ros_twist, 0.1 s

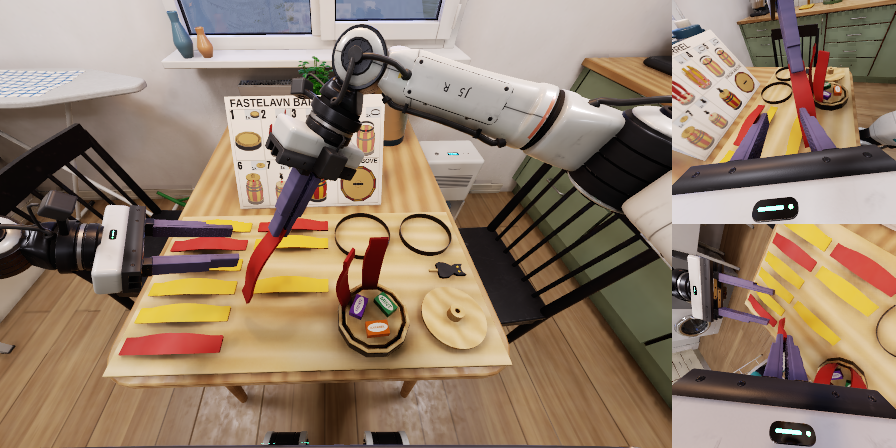R 417 91 224, -27 48 -84, 42 -72 -55, 5. L 414 191 179, 36 -81 -47, -92 -40 -2, 58. Base. Head 0 49. Camera 148 0 538, 66 0 -75, 0 -100 0

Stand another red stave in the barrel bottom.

right_twist: {linear: {x: -0.211, y: -0.039, z: 0.005}, angular: {x: -0.24, y: -0.26, z: 0.64}}
right_gripper: {position: 0.000}
left_twist: {linear: {x: 0.151, y: -0.002, z: -0.029}, angular: {x: 0.60, y: 0.13, z: -0.28}}
left_gripper: {position: 0.058}
cmd_vel: {linear: {x: 0.000, y: 0.000}, angular: {z: 0.00}}
head: {pan: 0.00, tilt: 0.00}
